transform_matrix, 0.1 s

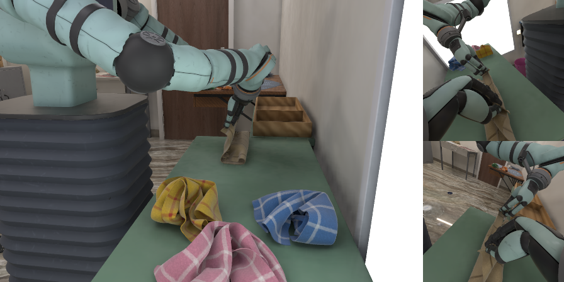R 402 39 90, -41 1 -91, 15 99 -6, 0, tips 12 39 102, 18 46 105, 4 46 105. L 407 176 89, -43 1 -90, -7 100 4, 0, tips 12 -38 102, 18 -45 104, 3 -46 104. Base. Camera 482 -786 297, -14 95 -29, 99 14 -1
right matrix: -0.901 0.148 -0.408 0.402 0.160 0.987 0.005 0.039 0.403 -0.061 -0.913 0.090; gripper: 0.000; thumb: 0.012 0.039 0.102; index: 0.018 0.046 0.105; middle: 0.004 0.046 0.105
left matrix: -0.901 -0.068 -0.429 0.407 -0.080 0.997 0.009 0.176 0.427 0.043 -0.903 0.089; gripper: 0.000; thumb: 0.012 -0.038 0.102; index: 0.018 -0.045 0.104; middle: 0.003 -0.046 0.104
base: 0.000 0.000 0.000

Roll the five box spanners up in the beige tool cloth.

right matrix: -0.863 0.195 -0.466 0.421 0.216 0.976 0.008 0.039 0.457 -0.094 -0.885 0.085; thumb: 0.016 0.062 0.088; index: 0.016 0.026 0.094; middle: 0.004 0.036 0.100
left matrix: -0.857 -0.108 -0.504 0.424 -0.130 0.992 0.008 0.176 0.499 0.072 -0.863 0.085; thumb: 0.016 -0.061 0.088; index: 0.016 -0.027 0.094; middle: 0.004 -0.037 0.099
